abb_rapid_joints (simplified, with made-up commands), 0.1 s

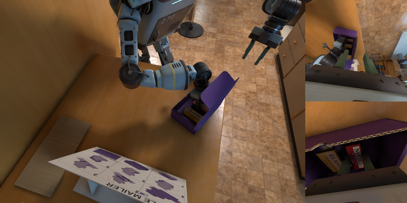R joints 83 38 -72 104 52 -83 54, 523 -171 790, 25 3 -97, -14 99 0, 34. L joints 119 23 -82 81 102 -74 -25, 576 11 1032, 7 -46 -88, 99 12 2, 45. Torso joints 410. Base. Camera 752 -691 1544, -44 37 -82, 64 77 1
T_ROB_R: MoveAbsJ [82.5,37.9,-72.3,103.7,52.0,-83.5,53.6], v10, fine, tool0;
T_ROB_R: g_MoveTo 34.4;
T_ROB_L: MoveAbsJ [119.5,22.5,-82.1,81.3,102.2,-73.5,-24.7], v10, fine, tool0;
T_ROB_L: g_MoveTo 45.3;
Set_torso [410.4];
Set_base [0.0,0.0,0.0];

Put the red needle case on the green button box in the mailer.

T_ROB_R: MoveAbsJ [82.1,37.5,-72.6,102.6,51.9,-83.2,53.1], v60, fine, tool0;
T_ROB_R: g_MoveTo 24.6;
T_ROB_L: MoveAbsJ [119.4,22.3,-82.1,80.9,102.3,-73.6,-25.0], v20, fine, tool0;
Set_base [0.0,0.1,0.0];
